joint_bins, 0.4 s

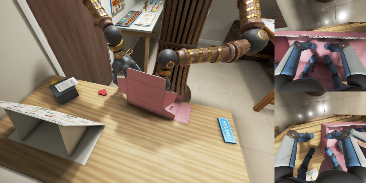R joints 55 93 -120 108 93 -47 12, 625 -255 878, 4 26 -96, 81 55 19, 67, tips 0 -43 179, 43 1 179, 0 43 179, -43 0 179. L joints 14 60 -85 80 64 -84 9, 665 -98 824, -3 -12 -99, -57 82 -8, 47, tips 0 33 178, 33 0 179, 0 -34 179, -34 0 178. Torso joints 376. Base. Camera 1153 -67 1396, -66 -18 -73, -26 96 0

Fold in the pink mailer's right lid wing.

128 127 128 126 129 127 127 99 128 128 128 128 128 128 128 128 128 128 128 128 128 126 127 125 126 131 126 63 128 128 128 128 128 128 128 128 128 128 128 128 127 128 128 128
